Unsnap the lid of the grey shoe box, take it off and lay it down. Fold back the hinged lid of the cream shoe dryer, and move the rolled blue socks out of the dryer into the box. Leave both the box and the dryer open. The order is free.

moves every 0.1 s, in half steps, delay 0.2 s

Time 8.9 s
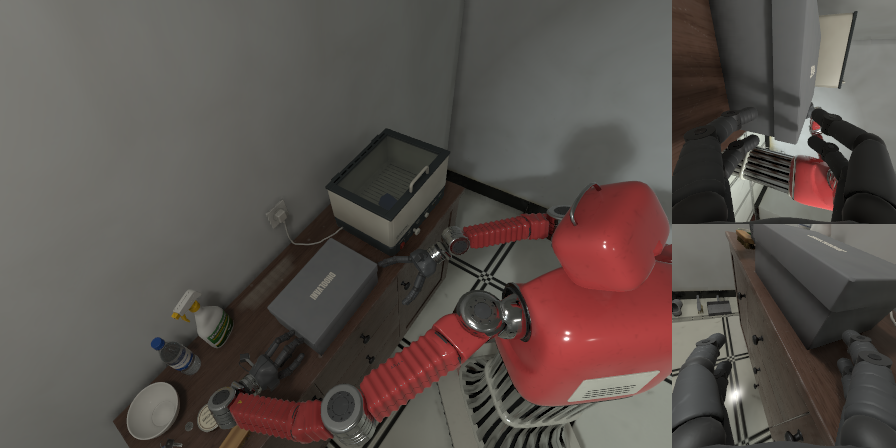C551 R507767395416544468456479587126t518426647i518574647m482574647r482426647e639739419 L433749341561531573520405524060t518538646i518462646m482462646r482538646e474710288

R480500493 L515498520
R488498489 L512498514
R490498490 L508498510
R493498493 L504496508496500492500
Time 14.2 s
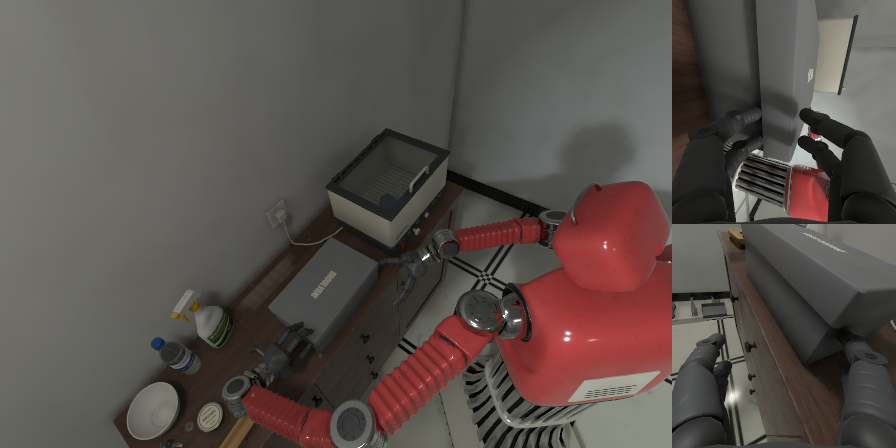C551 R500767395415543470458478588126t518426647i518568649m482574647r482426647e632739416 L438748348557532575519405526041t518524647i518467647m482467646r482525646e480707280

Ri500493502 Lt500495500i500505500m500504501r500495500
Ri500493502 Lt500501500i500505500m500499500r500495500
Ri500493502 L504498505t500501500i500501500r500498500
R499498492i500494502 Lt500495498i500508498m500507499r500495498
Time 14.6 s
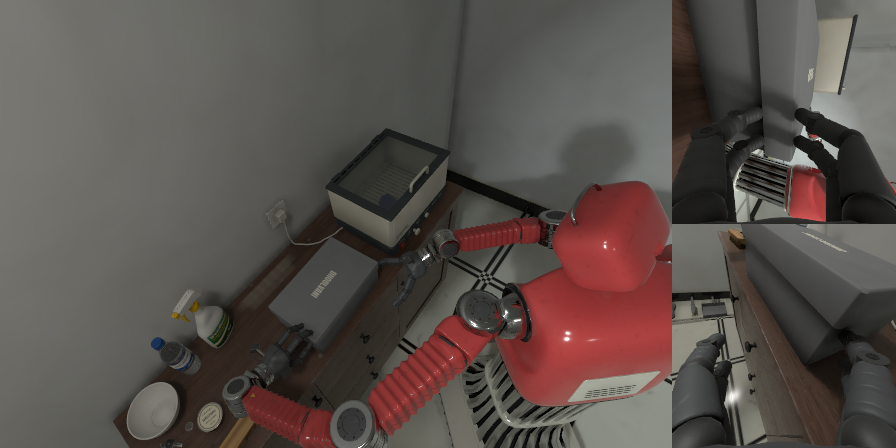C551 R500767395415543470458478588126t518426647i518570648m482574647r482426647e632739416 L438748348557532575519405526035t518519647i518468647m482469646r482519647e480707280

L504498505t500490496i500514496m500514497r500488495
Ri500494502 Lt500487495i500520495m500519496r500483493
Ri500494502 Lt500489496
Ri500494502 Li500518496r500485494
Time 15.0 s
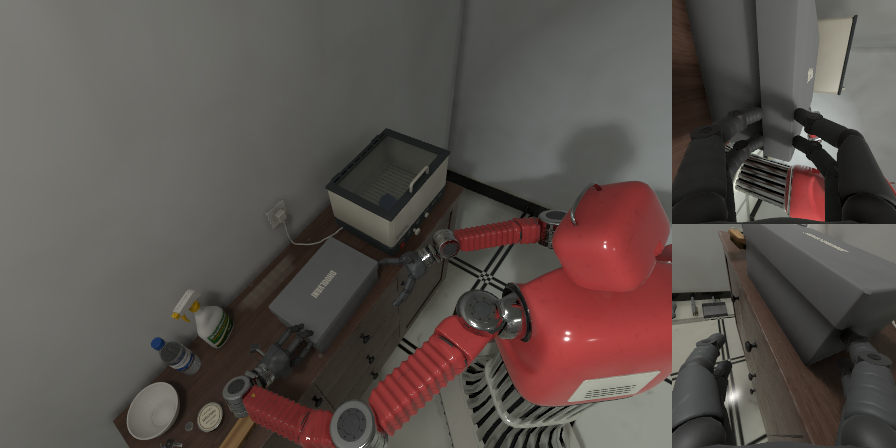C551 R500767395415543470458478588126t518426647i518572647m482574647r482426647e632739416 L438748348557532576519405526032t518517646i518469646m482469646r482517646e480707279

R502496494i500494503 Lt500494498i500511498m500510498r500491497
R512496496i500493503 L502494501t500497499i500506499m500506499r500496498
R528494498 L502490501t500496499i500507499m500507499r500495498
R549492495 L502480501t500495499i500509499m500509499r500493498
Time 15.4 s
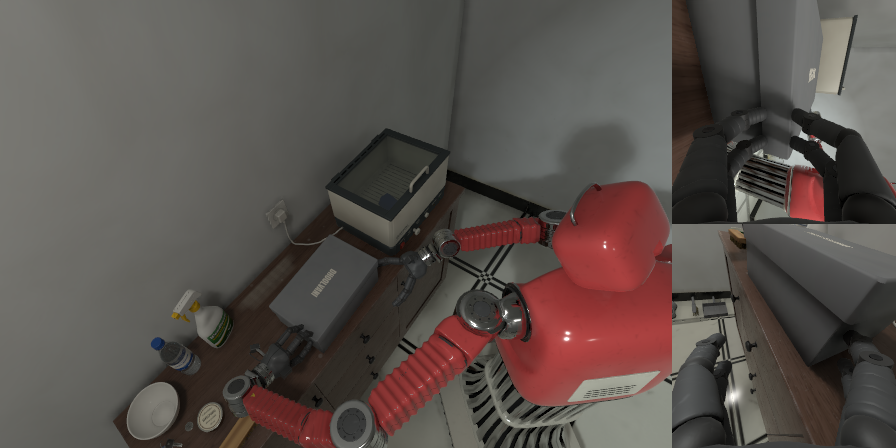C551 R500767395415544470457479588126t518426647i518575646m482574647r482426647e632739416 L438748348557532576519405526025t518514645i518473646m482473645r482514645e480707279

R566488493e563494532 L500470500t500494498i500510498m500510498r500491497
R577488488i500503499e572492533 L501460498t500493497i500511497m500511497r500490496
R580486480i500506498 L501452498t500492497i500512497m500513497r500488496
R580486473 L501448498t500491496i500514496m500514496r500487495
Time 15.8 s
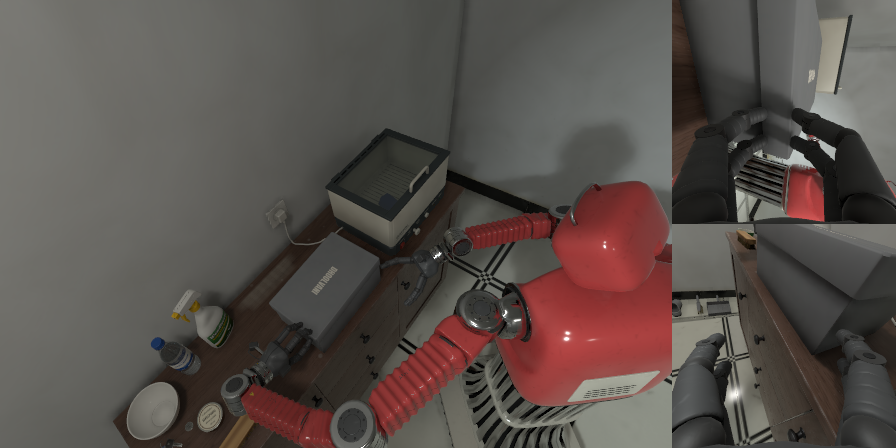C551 R511766394416544469456478587126t518426647i518567649m482574647r482426647e640739420 L438744348558531576519405525025t518514646i518473646m482473646r482514645e480706279

R575486469i500504498 L498450499
R565488470 L500456500r500488495
R549490471 L500466500
R534492475 L501474498
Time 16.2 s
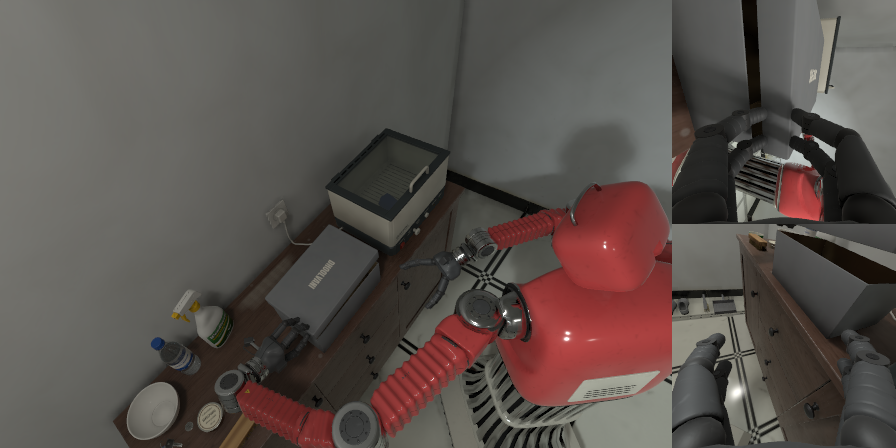C551 R527763389416544469456478587126t518426647i518573647m482574647r482426647e655739424 L438734348557532576519405525025t518514645i518473646m482473646r482514645e481702278

R517494483 L501484498
R507496490
L498496499
hold
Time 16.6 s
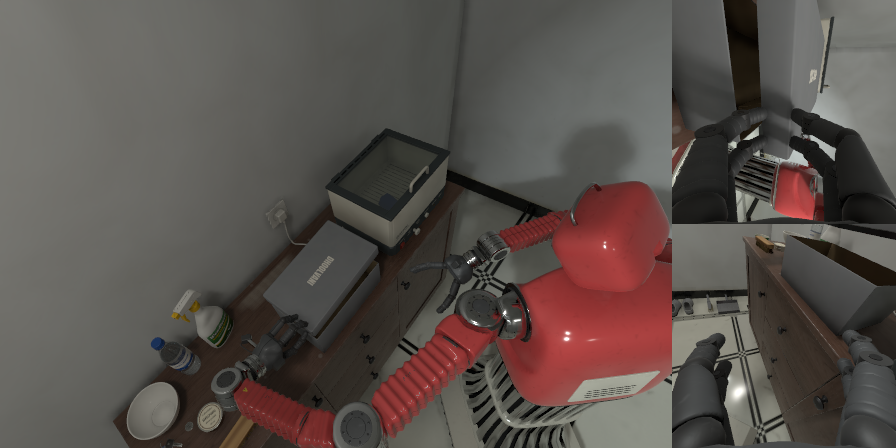C551 R533763385416544469456478587126t518426647i518574646m482574647r482426647e661741424 L438730348557531576519405525025t518514645i518473646m482473646r482513645e482700277

hold
R515498513499504494500 L505502486505490489500
R532496527501508488500 L512506469509478480500
R551494543500514483500e543474515 L521510442514460473500
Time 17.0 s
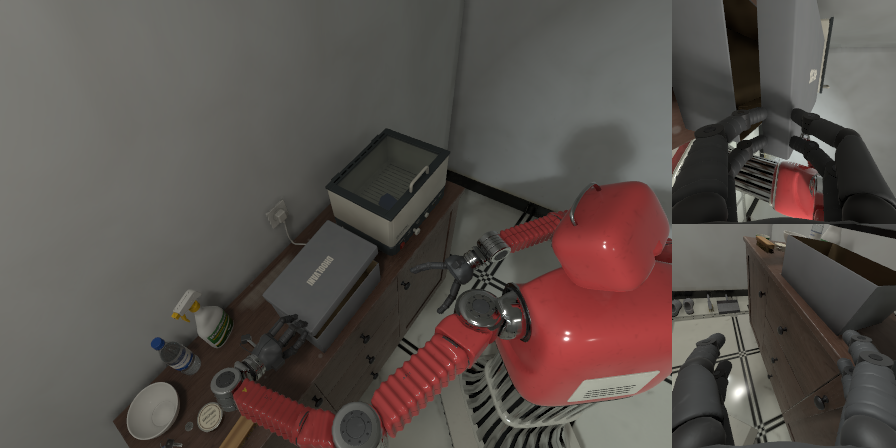C551 R533763385416544468456479587126t518426647i518574646m482574647r482426647e661741424 L438730348557531576518405525025t518514645i518473646m482473646r482513645e481700277

R557494547501516481500e547472516 L529510427515450471500t500492497m500515496r500489496
R549496539500514486500e542480510 L523508438510458478500e589510428
R535496527500512490500e531488505 L516502463506472487500e555474460
R526498523500510493500 L510500478503482495500e524418487
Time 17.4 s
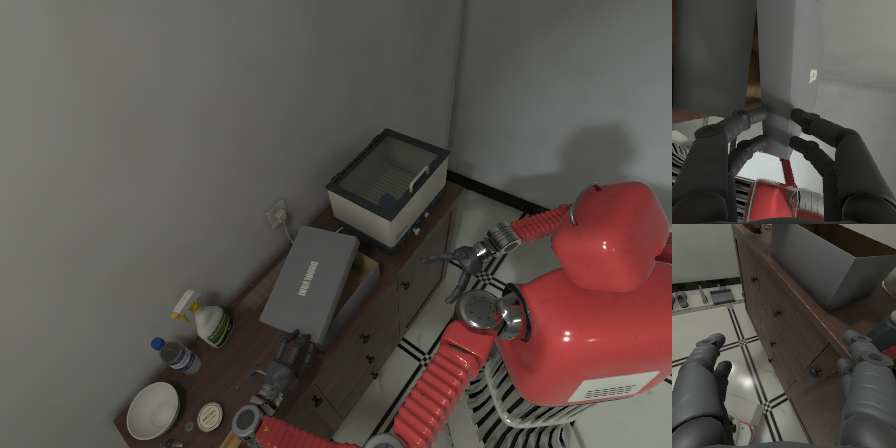C551 R543762393419554477463483591126t518426647i518574646m482574647r482426647e669737427 L442732337538514592494402518025t518514645i518473646m482473646r482513645e495704265

R525498520500508493500 L509500477502482497500e503388507
R527496521501508496500 L510498475502482497500e499392516
R533494523501510496500 L511498471501476498500e500392524
R541496529500514493500 L513496468501470498500e502388536
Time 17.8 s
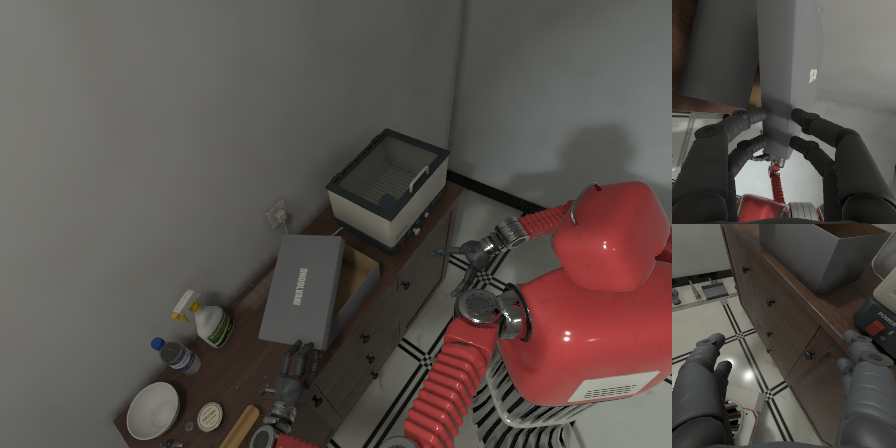C551 R549762398420558482468485594126t518426647i518574646m482574647r482426647e675735427 L444732332524511596487402514025t518514645i518473646m482473646r482514645e501691260

R546494532500516493500 L516492463498466499500e502390543
R551494538500518493500 L517490461497460500500e499392553
R556494539502520494500 L520486458496454502500e499396565
R565494543502524494500 L522484454493448503500e496400575
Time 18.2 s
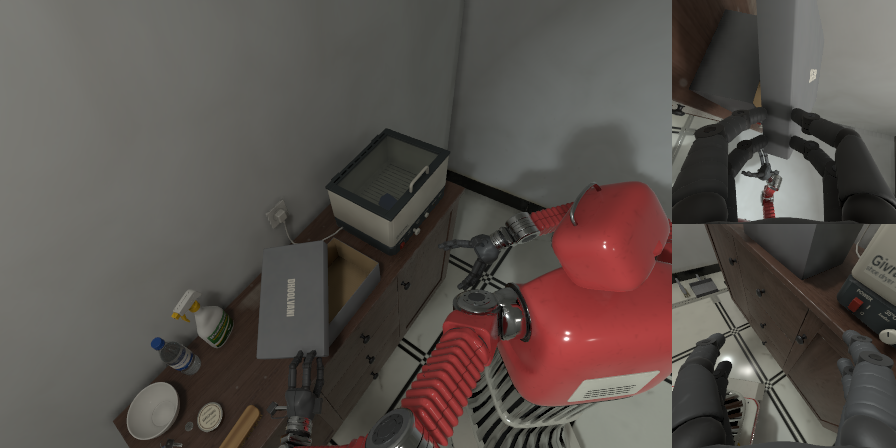C551 R557762405421561490477486596126t518426647i518574646m482574647r482426647e682734427 L446732325503511599483402512025t518514645i518473646m482473646r482514645e502669267

R570494544502526494500 L520482460491450503500e496418575
R573492546502526497500 L517482465488448504500e495428577
R571494545502526497500 L515484471486450502500e495438577
R574494547501526498500 L514492480484450501500e488452577
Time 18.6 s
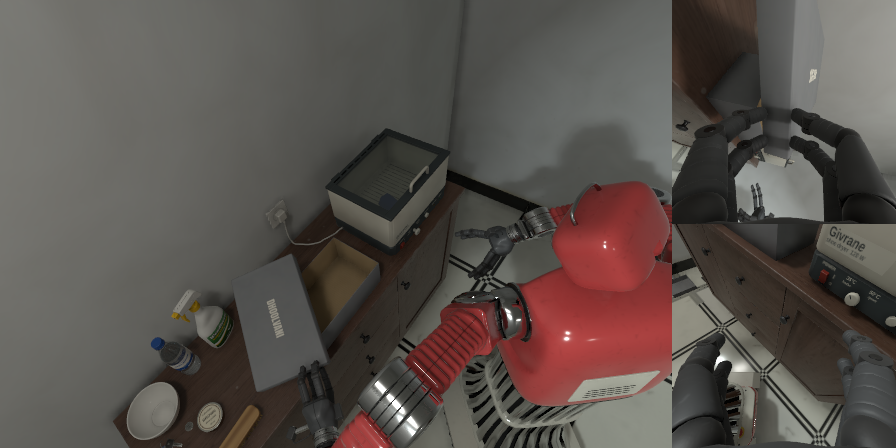C551 R571761414424564504493486599126t518426647i518574646m482574647r482426647e695732425 L449729316468517593481403511025t518514645i518473646m482473646r482514645e501649281

R573496546503524500500 L509512494484450499500e473472577
R573496546502522501500 L504540508484454499500e449500574
R573496546503522502500 L500564522485464497500e424532571
R568496542502522504500 L496574527488474496500i500515495m500515495r500490496e415556563
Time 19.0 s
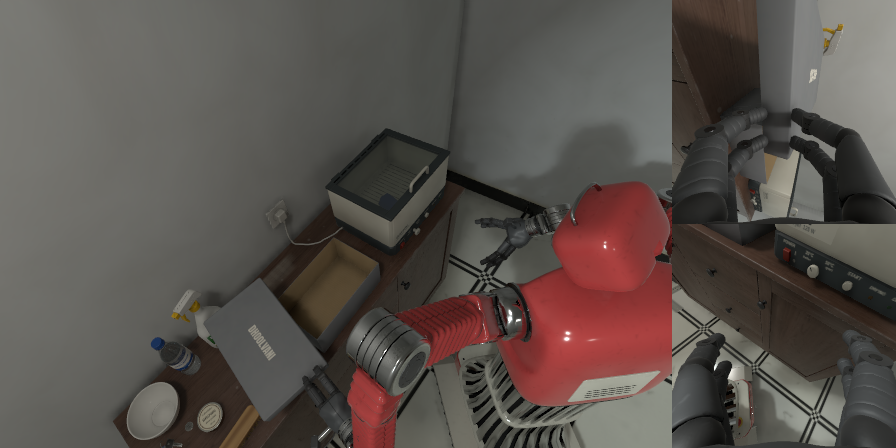C551 R586760424426565518511484598126t518426647i518574646m482574647r482426647e709731419 L451730313437527573476404515025t518514645i518473646m482473646r482514645e499638297

R559498538502518504500 L494568525491486499500e409574568
R550498533502514504500 L495556521e407592581
R549500532502512504500 L495556521496500502500e411606589
R550500533502512504500 L494560523e426612582
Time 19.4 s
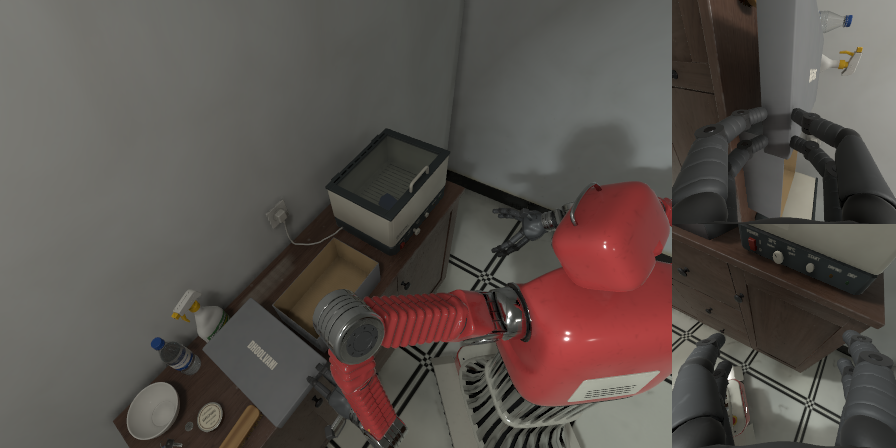C551 R600760433428562529524483596126t518426647i518574646m482574647r482426647e723729411 L450745317427534560472406519025t518514646i518473646m482473646r482514645e482648312

R554498535504512505500 L497560522498502503500e442608569
R562502541505514506500 L497558515497500500500e462590544
R566504546507514507500 L498550506497500498500e478558521
R573506549509514509500 L499540502496500495500e489538509
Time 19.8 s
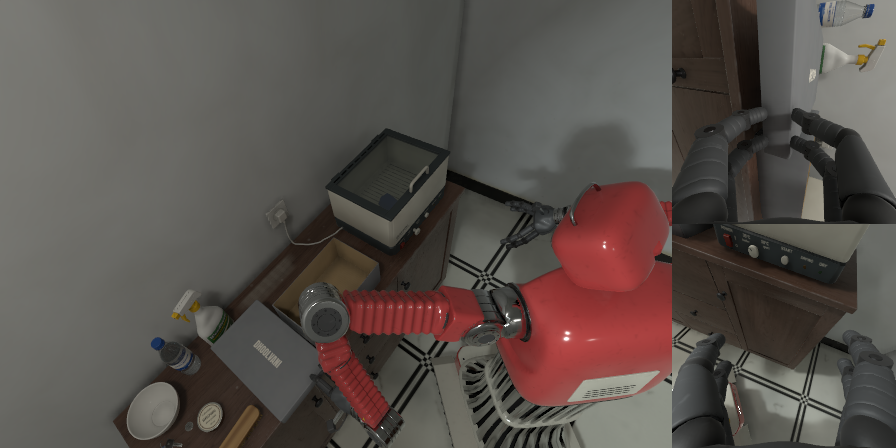C551 R610760440428559537533483593126t518426647i518574646m482574647r482426647e732727404 L449757322427535559473406522025t518514646i518473646m482473646r482514645e467670329

R569504548509512509500 L500532500e491528506
R561506545507510507500 L500522500497500498500e495520504
R546504535505506506500 L500514500
R530502521504504505500 L500506500498500499500
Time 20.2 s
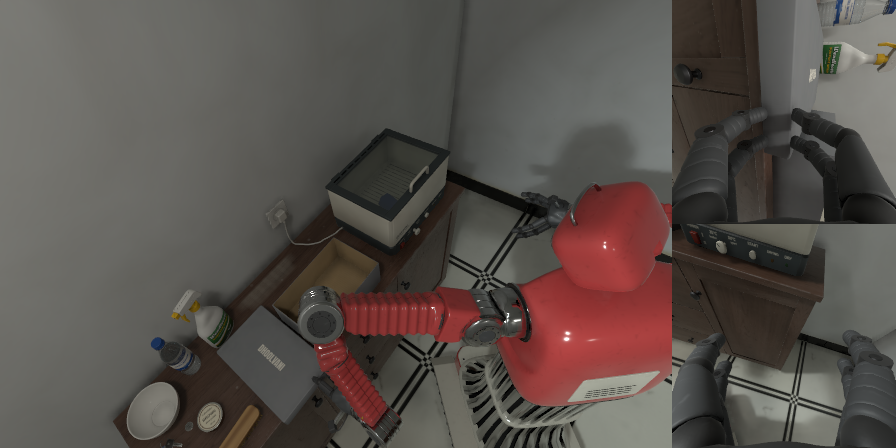C551 R624761450429553547543480588126t518426647i518574646m482574647r482426647e741725393 L449766322428538558470407524025t518514646i518473646m482473646r482514645e464679332

hold
R502498501
hold
hold
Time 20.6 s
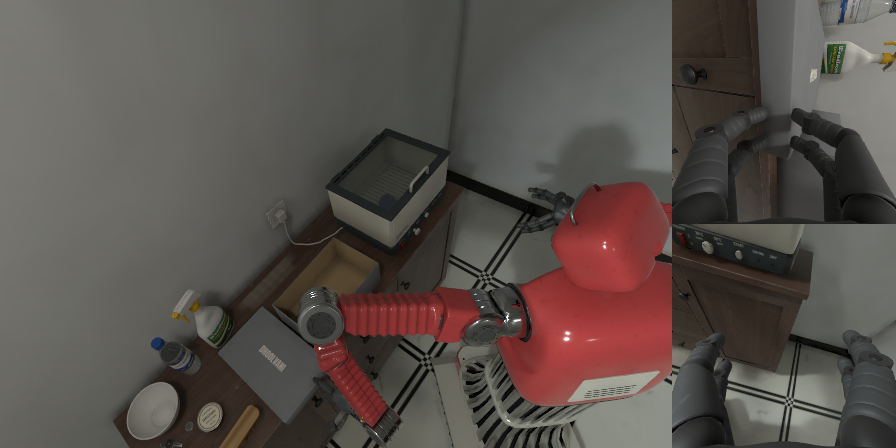C551 R629762454429550549545479587126t518426647i518574646m482574647r482426647e745723389 L449767323429539558470408525025t518514646i518473646m482473646r482514645e463680332

hold
Lt500495498i500510497m500510497r500494498
Lt500499500i500502500m500502500r500498500
Lt500501500i500499500m500499500r500501500
hold
Lt500501500i500499500m500499500r500501500
Lt500502500i500499500m500499500r500502500
Lt500504500i500496500m500496500r500504500
Lt500511500i500493500m500492500r500511500
Lt500515501i500490500m500489500r500515501
Lt500516501i500488500m500488500r500517501
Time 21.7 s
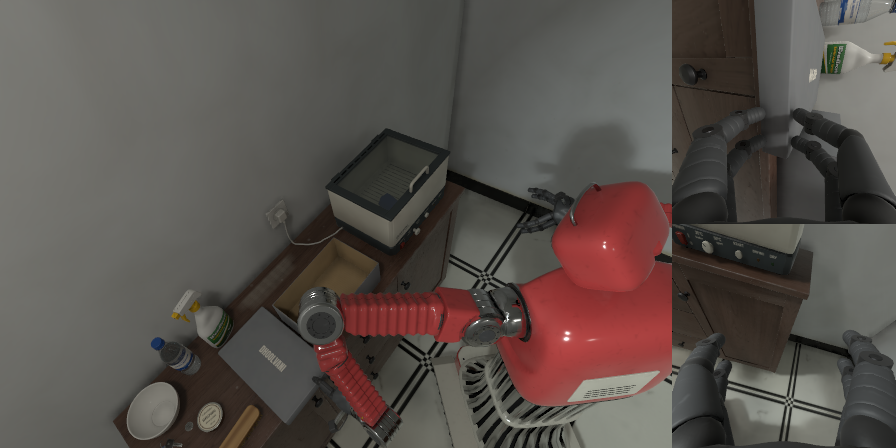C551 R629762454429550549545479587126t518426647i518574646m482574647r482426647e745723389 L449767323429539558470408525032t518518646i518470646m482470646r482517646e463680332

Lt500512501i500488500m500490501r500514501
Lt500507500i500493500m500494500
Li500498500m500498500
Li500502500m500501500
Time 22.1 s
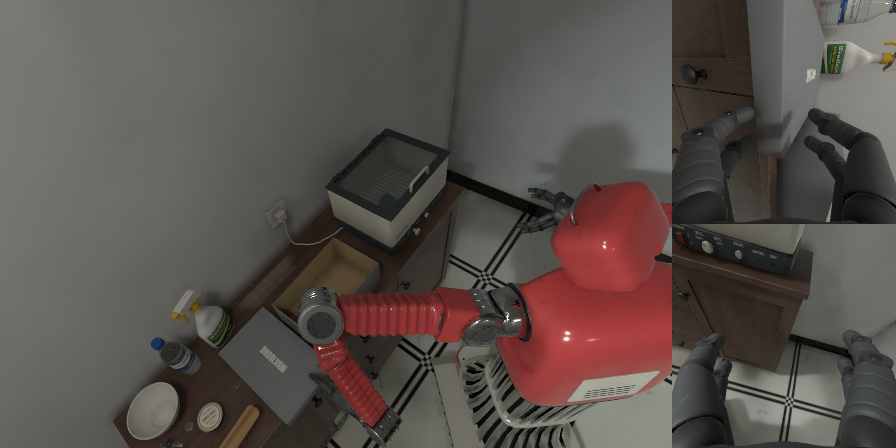C551 R629762454429550549545479587126t518426647i518574646m482574647r482426647e745723389 L449767323429539558470408525062t518535647i518457647m482457647r482535647e463680332

Li500503500m500502500
L501496498i500503500m500503500
L505494496i500503500m500503500
L506492495i500503500m500503500
L511488491i500503500m500503500
L518482485i500503500m500503500
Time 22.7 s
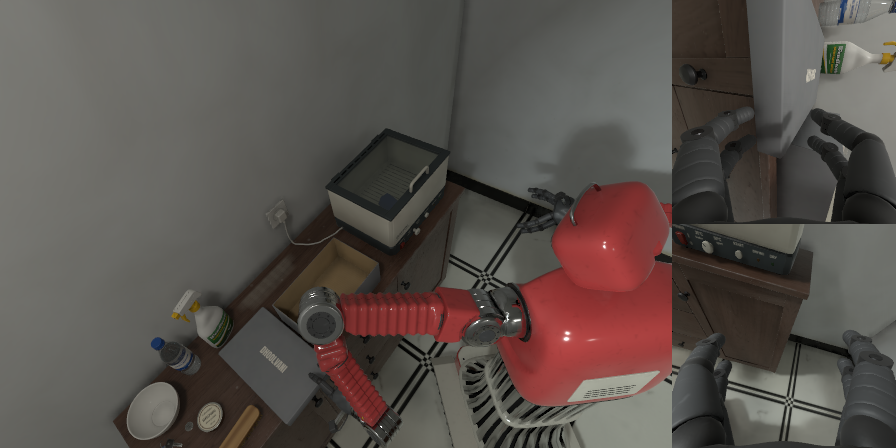C551 R629762454429550549545479587126t518426647i518574646m482574647r482426647e745723389 L449767322429539558470408525063t518537647i518459647m482459647r482537647e463680332

L525472478t500503500i500499500m500499500r500503500
L531454473t500504500i500498500
L530448475r500503500e503484500
L518466485e504484491
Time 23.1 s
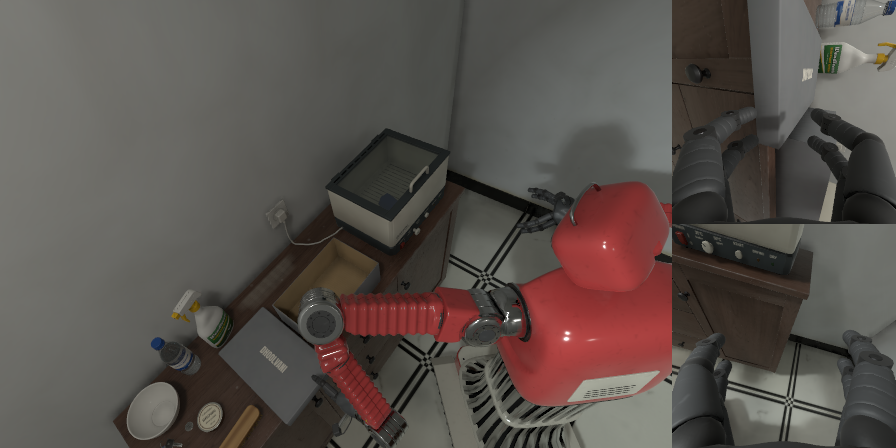C551 R629762454429550549545479587126t518426647i518574646m482574647r482426647e745723389 L452764319428539558470408525060t518538647i518461647m482461647r482538647e463681332

Le502492494
hold
L498498499
R501494498
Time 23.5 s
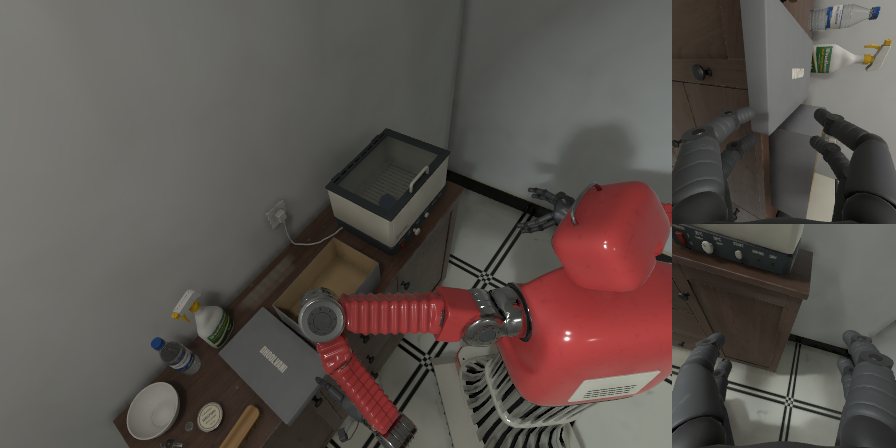C551 R629762454429550549545479587126t518426647i518574646m482574647r482426647e744723389 L457757316429539558470408525066t518541647i518459647m482460647r482540647e464678331

R501488498e500498497 L501492498e500494497
R500480500e497496493 L501482498e500484497
R500470500e497490491 L501470498e500472497
R501460498e495482489 L500462500e500464497
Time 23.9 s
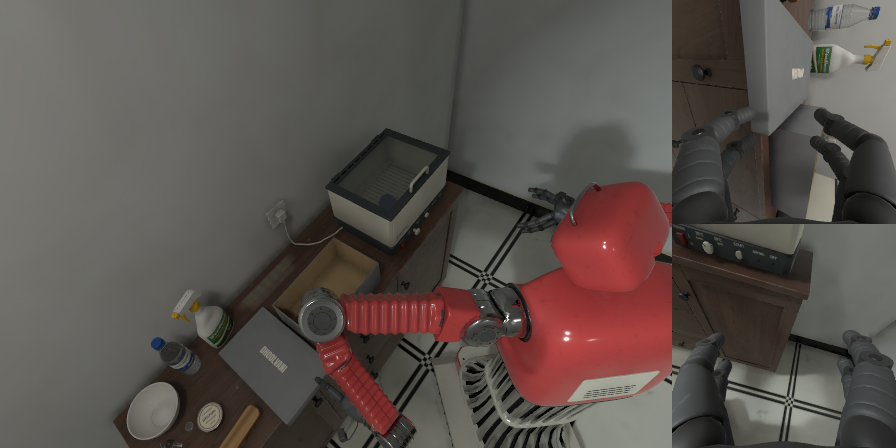C551 R629761454429550549545479587126t518426647i518574646m482574647r482426647e745723389 L456757316429539558470408525066t518541647i518459647m482459647r482541647e464678331

R501450498e496474488 L500454500e500456500
R500444500e497468491 L500446500e500450503
R498442499e496466492 L500440500e502448504
R498446499e496464492 L500446500e502450501
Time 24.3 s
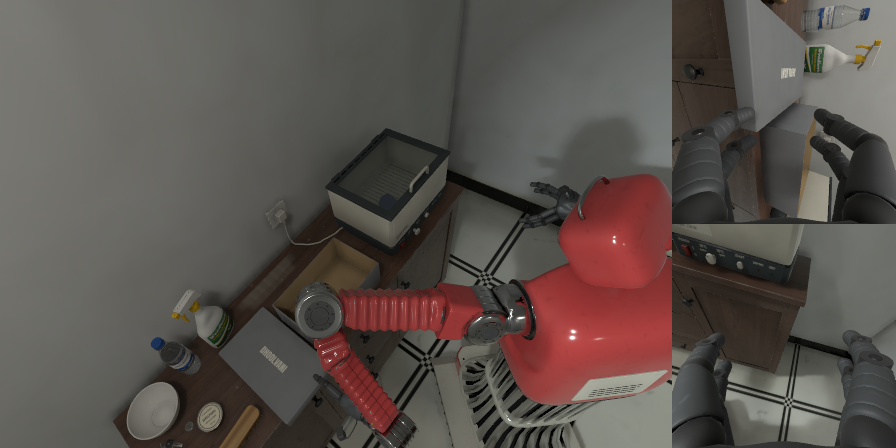C551 R630754454429550549545479587126t518426647i518574646m482574647r482426647e744719387 L456749316428539558470408525066t518541647i518459647m482459647r482541647e464670331

R500448500e496462492 L500448500e501452498
R500452500e497462493 L500452497e500454497
R500450500e497462493 L498450499e501452498
R501452498e497464493 L500452500e501454498
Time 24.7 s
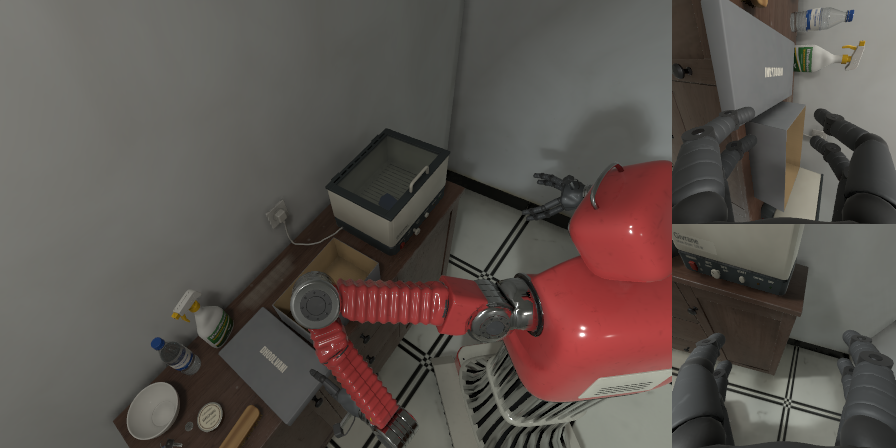C551 R629743454429550549545479587126t518426647i518574646m482574647r482426647e743712385 L457739316429539558470408525066t518541647i518459647m482459647r482541647e465660332

R501454498e497464493 L500454500e500456497
R500452500e496464495 L501450498e501454498
R500452500e496464495 L501452498e500454497
R500452500e496464495 L500452500e501454498
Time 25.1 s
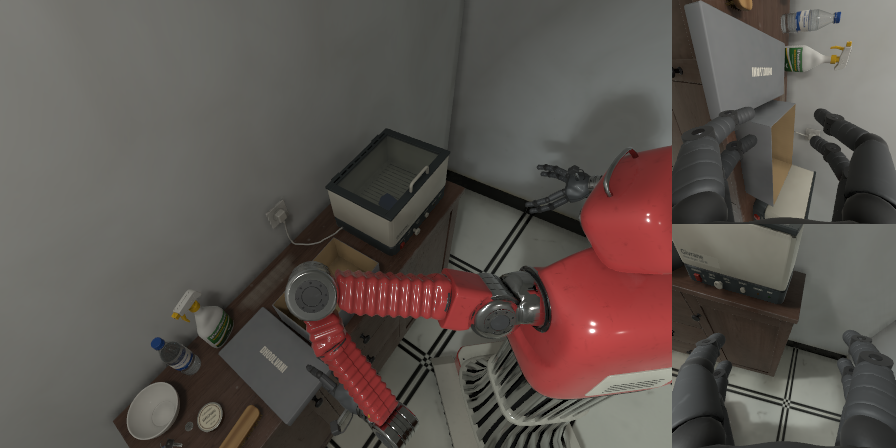C551 R630733454429550549545479587126t518426647i518574646m482574647r482426647e742704384 L456729316428539558470408525066t518541647i518459647m482459647r482541647e465650332

R501454498e497464493 L500454500e501456498
R500454500e496464495 L500452500e501454498
R500454500e496462495 L500452500e500454497
R498454499e496464495 L500454500e500456497
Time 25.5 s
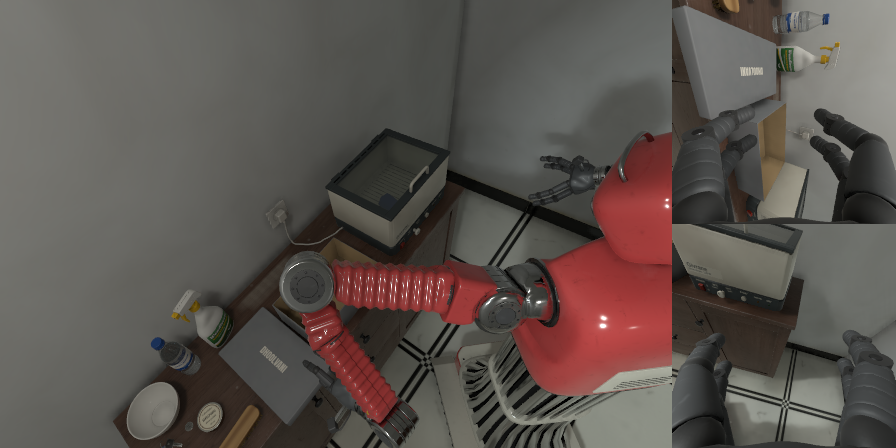C551 R629724454429550549545479587126t518426647i518574646m482574647r482426647e742697383 L456720316428539558470408525066t518541647i518459647m482459647r482541647e465640332

R498448499e496462495 L500450500e501452498
R501450498e496464495 L501450498e501452498
R501454498e497466493 L500452497e501454498
R500458500e495472494 L498456499e500458500
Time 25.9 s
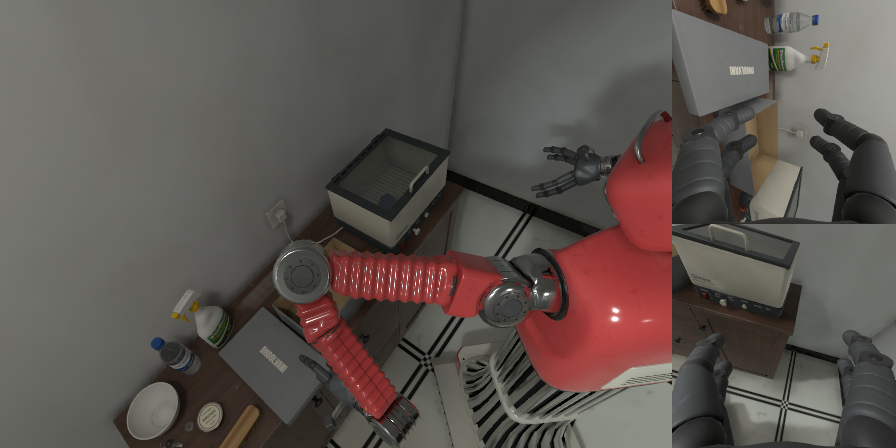C551 R629715454429550549545479587126t518426647i518574646m482574647r482426647e741689382 L456710316429539558470408525066t518541647i518459647m482459647r482541647e465631332

R500462500e495474494 L500460500e500460497
R500466500e494476491 L500466500e499466494
R501476498e494486491 L501476498e497476493
Re495498494
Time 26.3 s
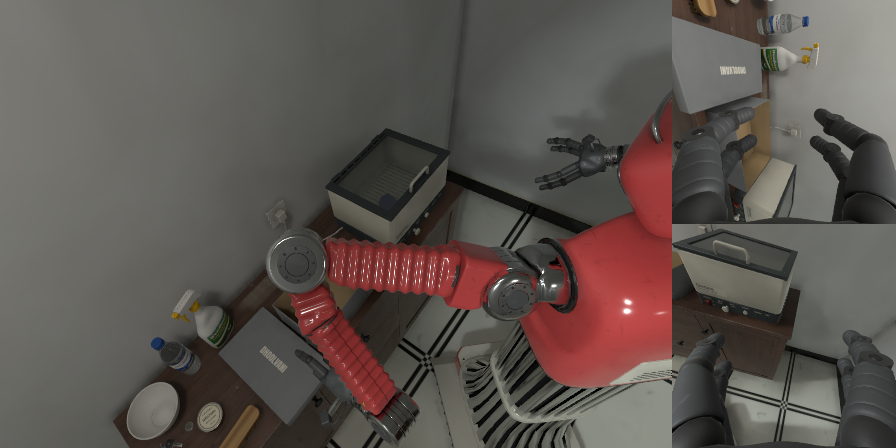C551 R629706454429550549545479587126t518426647i518574646m482574647r482426647e740682381 L456701316429539558470408525066t518541647i518459647m482459647r482541647e465621331

L500496500
hold
hold
hold
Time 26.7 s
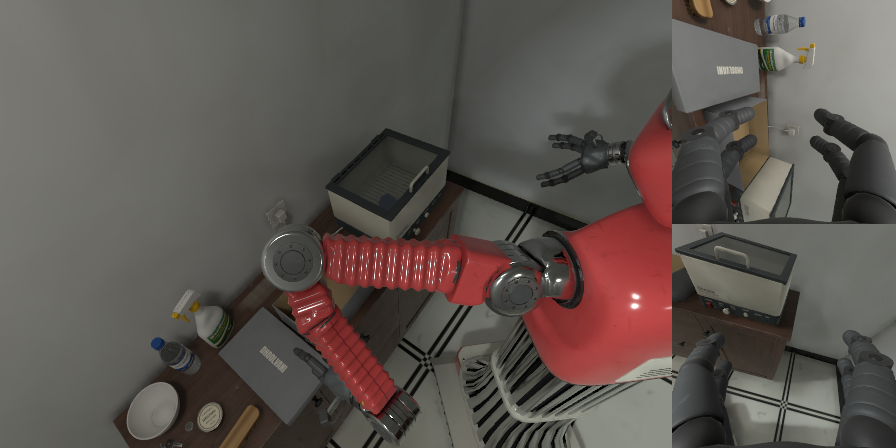C551 R630704454429550549545479587126t518426647i518574646m482574647r482426647e739681379 L456698316429539558470408525066t518541647i518459647m482459647r482541647e465618331

L507514517511500488500i500499500m500499500r500501500
L516534540523500474500t500504500i500496500m500496500r500504500
L526554564535500461500t500507500i500492500m500492500r500508500
L536562578542500454500t500510500i500489500m500489500r500511500
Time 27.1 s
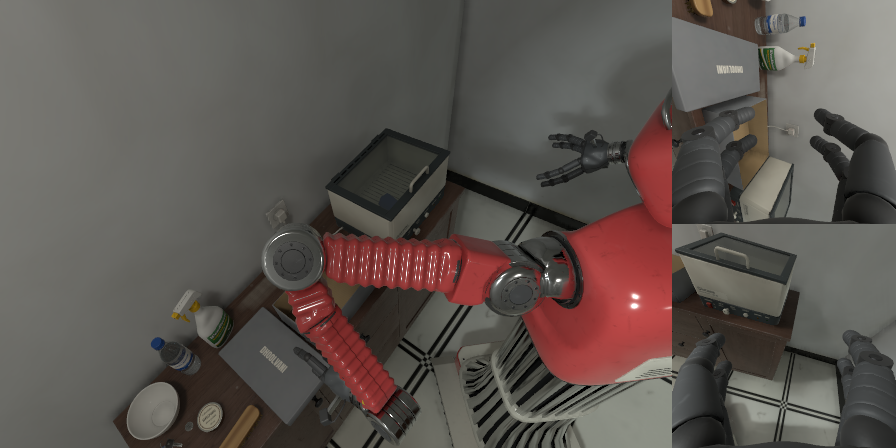C551 R630703454429550549545479587126t518426647i518574646m482574647r482426647e739681379 L457699317430540559467408523066t518541647i518459647m482459647r482541647e465618331

L547566586547496450500t500511500i500488500m500488500r500512500
L551564587547494450500t500512500i500488500m500488500r500512500
L557560589548492453500t500512500i500488500m500488500r500512500
L562556592549488454500
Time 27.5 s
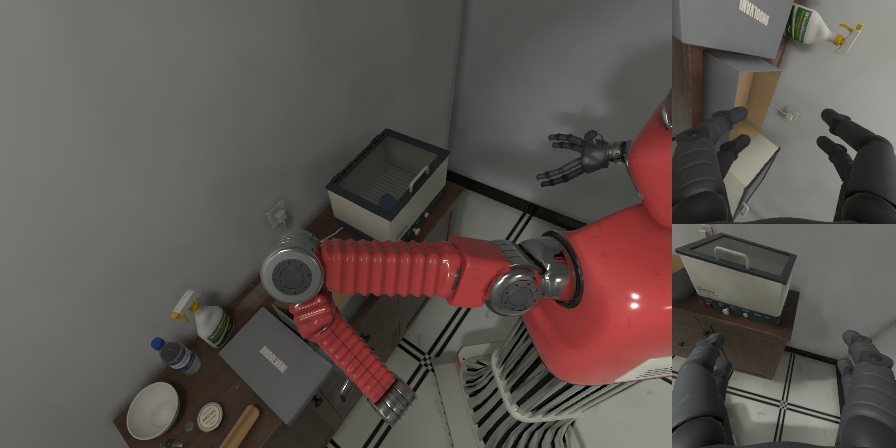C551 R629703454429550549545479587126t518426647i518574646m482574647r482426647e739681379 L464712333441541570441420497086t518551647i518449647m482449647r482551647e464622327

L568550591548486456500
L572546592546484454500
L578540594545482456500
L582536596545480456500
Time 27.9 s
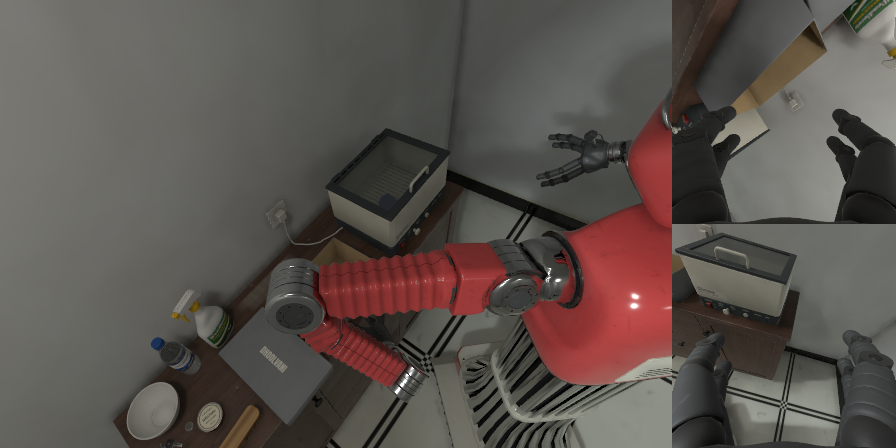C551 R629703454429550549545479587126t518426647i518574646m482574647r482426647e739681379 L477724352447533578420449468109t518563647i518438647m482438647r482562647e462638320

L585530598547480457500
L588526601548478456500
L588520601545476456500
L587516599544476455500
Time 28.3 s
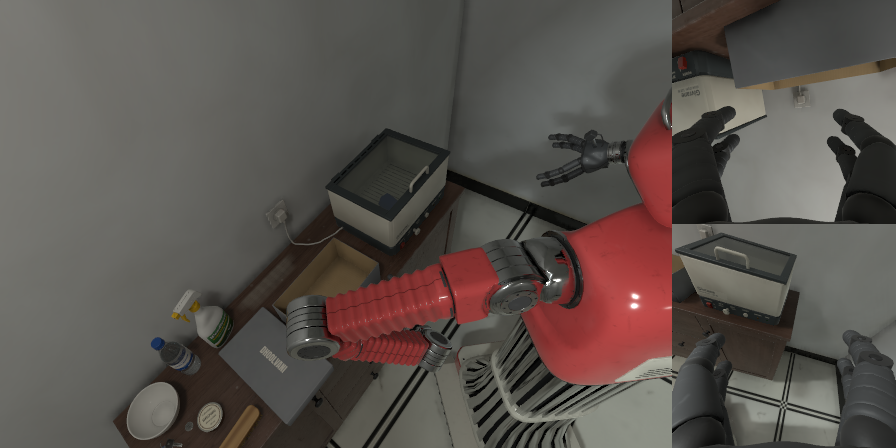C551 R629703454429550549545479587126t518426647i518574646m482574647r482426647e739681379 L493732372445523580417490446109t518563647i518437647m482438647r482563647e465663316

L589510603542476454500
L589504603542476454500e596632523
L586498601542476454500e615626514
L581496598542476454500e622610521
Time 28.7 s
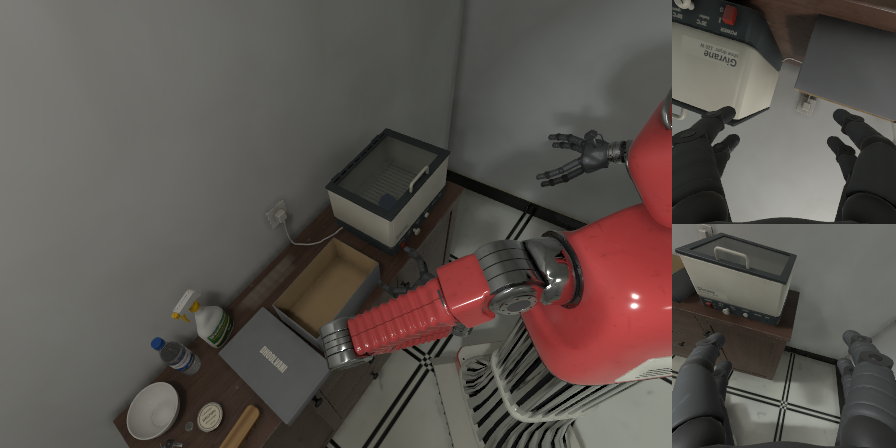C551 R629703454429550549545479587126t518426647i518574646m482574647r482426647e739681379 L511735393437517576431534436109t518563647i518437647m482438647r482563647e478693320

L578490598542476451500e630598530
L575488599542478451500e626580546
L569484597540478450500
L564482593539480451500
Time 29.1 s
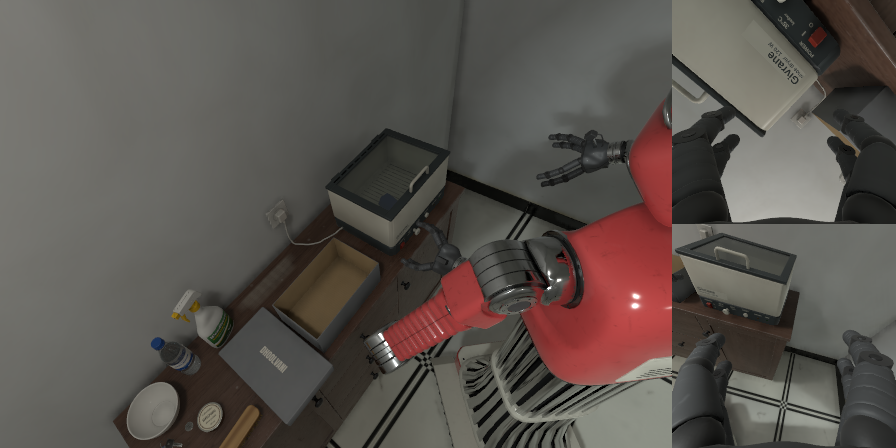C551 R630703454429550549545479587126t518426647i518574646m482574647r482426647e739681379 L528735413430517569461571442109t518563647i518437647m482438647r482563647e503717325

L560480588539480451500
L557478583539480451500
L544480570534482458500
L531484551525488468500
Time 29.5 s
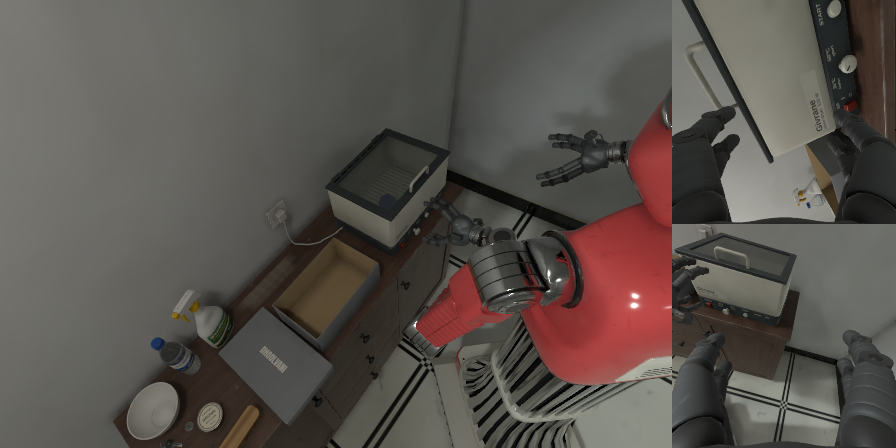C551 R629703454429550549545479587126t518426647i518574646m482574647r482426647e739681379 L541732433426524563498592462109t518563647i518437647m482438647r482563647e526726339

L514490525514494483500
L506494509
hold
hold
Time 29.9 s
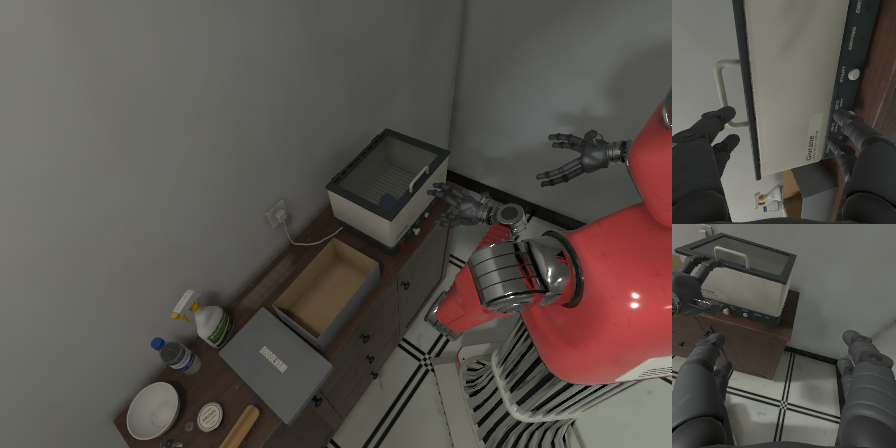C551 R630703454429550549545479587126t518426647i518574646m482574647r482426647e739681379 L548729444426530561523595480109t518563647i518437647m482437647r482563647e539727347

hold
hold
L498498496
hold
hold
